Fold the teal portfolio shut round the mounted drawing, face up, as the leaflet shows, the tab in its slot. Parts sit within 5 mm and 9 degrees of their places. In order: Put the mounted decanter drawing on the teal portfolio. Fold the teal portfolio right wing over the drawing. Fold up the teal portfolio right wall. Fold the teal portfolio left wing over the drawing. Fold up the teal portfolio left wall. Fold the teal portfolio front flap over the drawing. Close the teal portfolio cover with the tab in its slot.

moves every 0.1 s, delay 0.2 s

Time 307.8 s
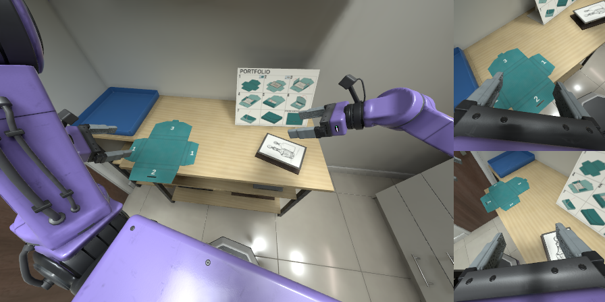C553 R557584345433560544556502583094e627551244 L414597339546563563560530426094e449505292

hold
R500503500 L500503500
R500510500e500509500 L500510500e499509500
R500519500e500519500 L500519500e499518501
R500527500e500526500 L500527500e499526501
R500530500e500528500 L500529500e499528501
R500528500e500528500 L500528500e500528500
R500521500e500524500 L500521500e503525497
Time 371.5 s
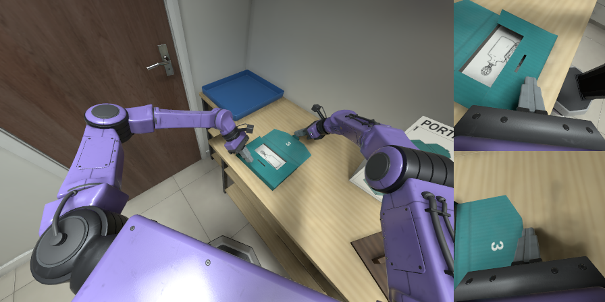C553 R590641387463580548578499563000e585562290 L528636344557574463445500416000e423572333

R496507498e496499503
R498505500
hold
hold
hold
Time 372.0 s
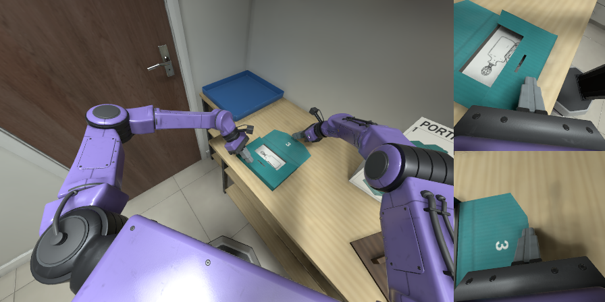C553 R588643386463580548578499563000e583561290 L528637344557574463445500416000e423572333

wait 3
R500503501
R503500504
R507497507
R512497511
R514498512
hold
R506501505
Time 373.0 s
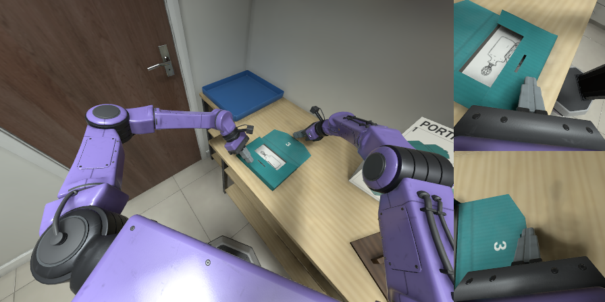C553 R590642388462580547578500563000e585566290 L528637344557574463445500416000e423572333

hold
hold
hold
hold
hold
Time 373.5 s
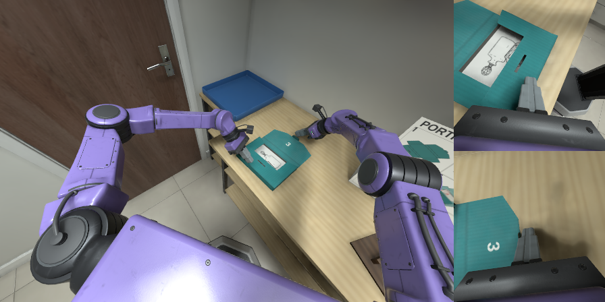C553 R592642389462580547578500563000e585568290 L528637344557574463445500416000e423572333

R499504500
R499506498499501500500
R498508498
R499507499
R498505499500500500500
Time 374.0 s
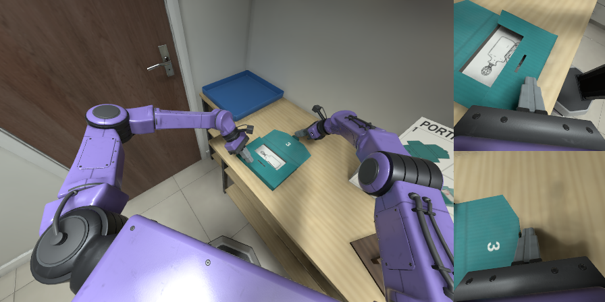C553 R592643388463580547578500562000e585567290 L528637344557574463445500416000e423572333

R498503499
R496503498
R496503498
R496503498
R497502499
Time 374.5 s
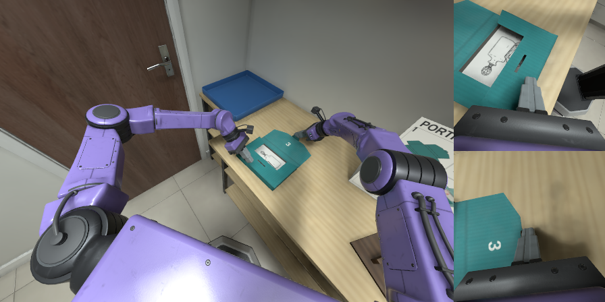C553 R591644387463580548578499562000e585565290 L528637344557574463445500416000e423572333

R498500500
R498498500
R498495500
R499494500
R501496502
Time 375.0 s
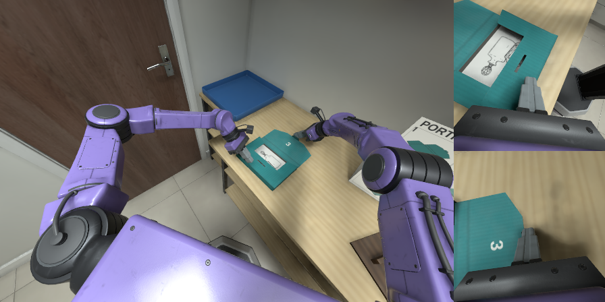C553 R590643387463580547578499562000e584563290 L528637344557574463445500416000e423572333

R503499504
R504504504
R503508504
R502510502
R500507502
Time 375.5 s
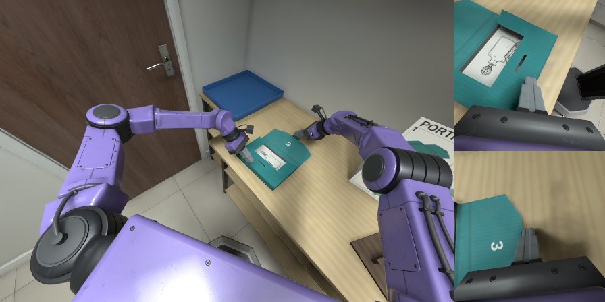C553 R591643387463580547578500562000e585565290 L528637344557574463445500416000e423572333

R498505499
R496502498
R496500497
R497497498
R497492499
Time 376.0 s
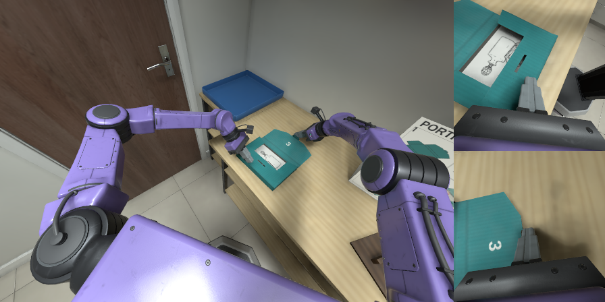C553 R591644387463580548578499562000e584564290 L528637344557574463445500416000e423572333

R497488499
R497485499
R496482498
R494479497
R492475496
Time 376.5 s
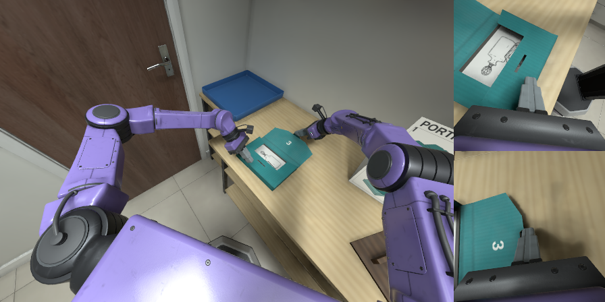C553 R590639386463580548578499562000e584559289 L528637344557574463445500416000e423572333

R490473494
R488472492
R486471490
R484472489
R481473487
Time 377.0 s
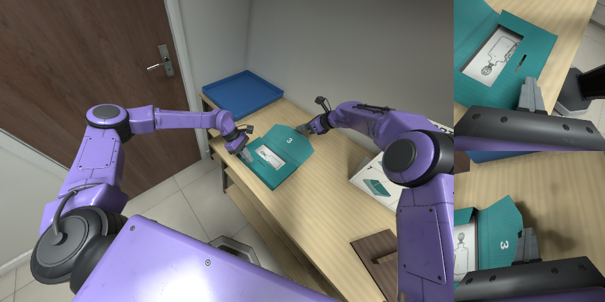C553 R587627384463580548578499562000e582547287 L528637344557574463445500416000e423572333

R479474485e485466487
R476475482e482465485
R473476480
R470478478
R469481477
